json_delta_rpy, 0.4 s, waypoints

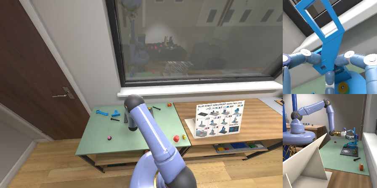R 645 186 952, 100 4 -9, -6 -47 -88, 26, tips 0 -24 131, 15 9 132, -18 11 131. Base. Camera 24 145 1623, 74 -6 -66, -8 -100 0

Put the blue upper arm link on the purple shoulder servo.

{"arm": {"position": {"x": 3.9, "y": 0.0, "z": 1.1}, "rotation": {"roll": -0.4, "pitch": 1.9, "yaw": 0.0}, "grip": 0.08, "thumb": {"thumb_x": 0.0, "thumb_y": 11.0, "thumb_z": -5.1}, "index": {"index_x": -2.4, "index_y": -6.6, "index_z": -3.0}, "middle": {"middle_x": 8.8, "middle_y": -10.7, "middle_z": -7.8}}, "base": {"forward": 0.1, "left": 0.0, "turn_left": 0.0}}
